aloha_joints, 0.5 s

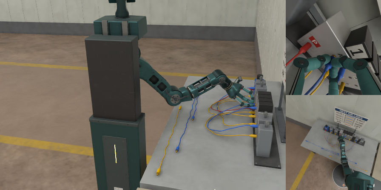R joints 62 35 80 12 -69 75, 351 -601 111, -8 -85 -53, -88 -19 43, 7, tips 0 -16 152, 3 2 146, -14 8 152. Torso joints 663. Base. Camera -1319 -496 874, 87 27 -40, 28 -96 -4
[1.077, 0.608, 1.389, 0.214, -1.202, 1.314, 0.05, 0.000, -0.016, 0.152, 0.003, 0.002, 0.146, -0.014, 0.008, 0.152, 0.663, 0.000, 0.000, 0.000]

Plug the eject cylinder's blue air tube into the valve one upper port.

[1.076, 0.607, 1.388, 0.214, -1.200, 1.314, 0.18, 0.000, -0.023, 0.152, 0.017, 0.010, 0.151, -0.022, 0.012, 0.152, 0.663, 0.000, 0.000, 0.000]
